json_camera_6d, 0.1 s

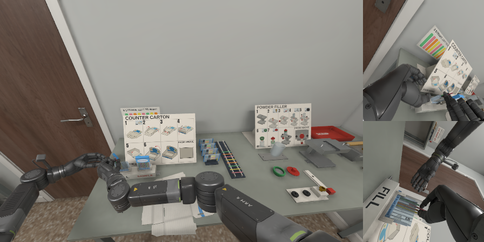R -322 196 593, -6 -35 94, -99 -8 -9, 0, tips 15 37 125, 16 55 126, 7 44 68, -10 41 61, -22 40 55. L -413 203 617, 98 10 19, 13 41 -90, 30, tips 15 -24 125, 21 -69 126, 4 -69 125, -12 -70 122, -27 -72 109. Base. Camera 1438, 1 -84 -54
{"right": {"position": [-0.322, 0.196, 0.593], "rotation": [-0.107, 0.934, 0.340, -0.993, -0.081, -0.092], "gripper": 0.000, "thumb": [0.015, 0.037, 0.125], "index": [0.016, 0.055, 0.126], "middle": [0.007, 0.044, 0.068], "ring": [-0.010, 0.041, 0.061], "little": [-0.022, 0.040, 0.055]}, "left": {"position": [-0.413, 0.203, 0.617], "rotation": [0.167, -0.905, -0.391, 0.132, 0.414, -0.901], "gripper": 0.030, "thumb": [0.015, -0.024, 0.125], "index": [0.021, -0.069, 0.126], "middle": [0.004, -0.069, 0.125], "ring": [-0.012, -0.070, 0.122], "little": [-0.027, -0.072, 0.109]}, "base": [0.000, 0.000, 0.000]}

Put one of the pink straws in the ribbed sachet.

{"right": {"position": [-0.322, 0.196, 0.593], "rotation": [-0.106, 0.934, 0.341, -0.993, -0.079, -0.091], "gripper": 0.004, "thumb": [0.015, 0.034, 0.125], "index": [0.015, 0.060, 0.126], "middle": [0.007, 0.044, 0.070], "ring": [-0.010, 0.041, 0.062], "little": [-0.022, 0.040, 0.056]}, "left": {"position": [-0.413, 0.203, 0.617], "rotation": [0.168, -0.905, -0.391, 0.132, 0.414, -0.901], "gripper": 0.029, "thumb": [0.015, -0.025, 0.125], "index": [0.021, -0.069, 0.126], "middle": [0.004, -0.069, 0.125], "ring": [-0.012, -0.070, 0.122], "little": [-0.027, -0.071, 0.109]}, "base": [0.000, 0.000, 0.000]}
